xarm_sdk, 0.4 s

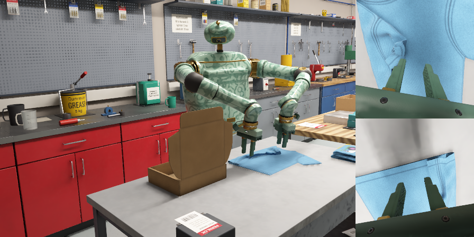R 432 -125 73, -10 -2 -100, -98 -20 10, 35. L 428 101 78, -18 3 -98, 97 -17 -18, 32. Base. Camera 1544 -1094 525, -86 47 -19, 48 88 -4
right.set_servo_cartesian([432.4, -125.0, 73.3, 174.3, 0.1, -78.6])
right.set_gripper_position(268)
left.set_servo_cartesian([428.2, 100.7, 77.5, -169.5, 0.3, 80.1])
left.set_gripper_position(251)
base.move(0.0, 0.0, 0.0)

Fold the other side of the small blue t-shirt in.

right.set_servo_cartesian([448.2, -122.0, 72.8, 175.1, 0.2, -78.6])
right.set_gripper_position(245)
left.set_servo_cartesian([446.5, 107.9, 77.2, -171.2, 0.5, 78.7])
